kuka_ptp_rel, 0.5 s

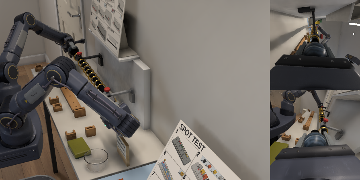R joints 27 37 -22 77 50 116 19, 426 -330 154, -3 98 -21, 92 11 37, 59. L joints 46 44 10 71 47 110 133, 459 331 149, 1 -100 0, -17 -1 99, 59. Torso joints 406. Base. Camera 31 -1609 954, 33 82 -47, 92 -38 -2

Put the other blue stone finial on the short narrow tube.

R: PTP_REL {A1 11.26, A2 7.33, A3 20.37, A4 -5.97, A5 1.86, A6 -1.98, A7 8.61}
R: GRIP(50.2)
L: PTP_REL {A1 0.02, A2 -0.13, A3 0.01, A4 0.08, A5 0.02, A6 0.03, A7 0.01}
L: GRIP(50.2)
